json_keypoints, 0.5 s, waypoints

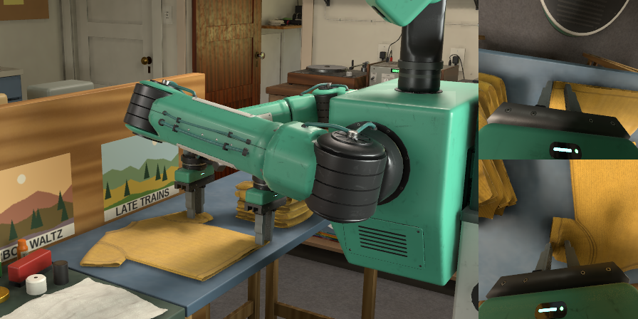R 671 -173 14, 0 0 -100, 0 100 0, 26. L 432 -121 13, 1 6 -100, 2 100 6, 25. Base. Camera -310 1120 579, 53 -81 -25, -84 -55 1
{"right": {"points": [671.8, -172.7, 134.4, 671.2, -195.9, 14.5, 671.3, -150.3, 14.3]}, "left": {"points": [430.6, -128.2, 133.2, 432.2, -98.9, 14.7, 431.4, -144.0, 12.1]}, "base": [0.0, 0.0, 0.000]}

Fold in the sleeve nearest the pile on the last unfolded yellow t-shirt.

{"right": {"points": [671.8, -167.4, 131.3, 671.2, -185.1, 11.3, 671.2, -150.4, 11.2]}, "left": {"points": [430.7, -120.9, 131.1, 432.4, -96.6, 12.2, 431.7, -133.1, 10.3]}, "base": [0.0, 0.1, 0.000]}
